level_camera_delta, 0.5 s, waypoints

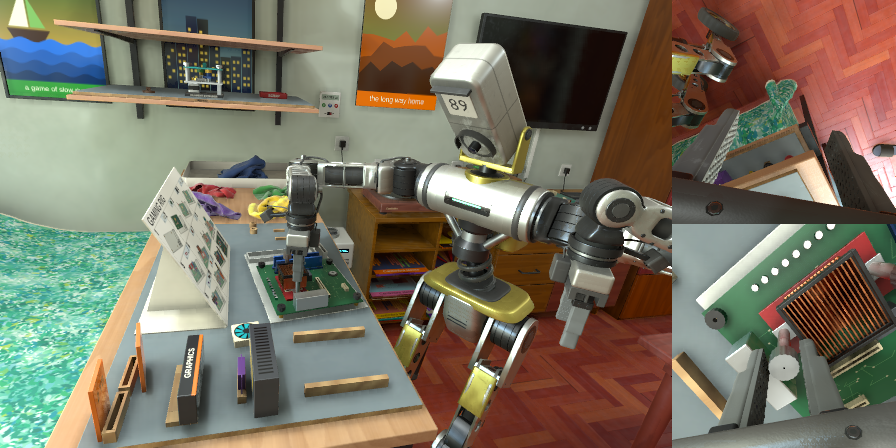R -55 452 819, 0 100 0, 5 0 100, 26. L 400 350 520, 0 100 0, -42 0 -91, 71. Base. Camera 558, 3 36 93, 100 -8 0

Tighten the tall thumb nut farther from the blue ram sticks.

R500499500500364500500 L500500500 B500500500
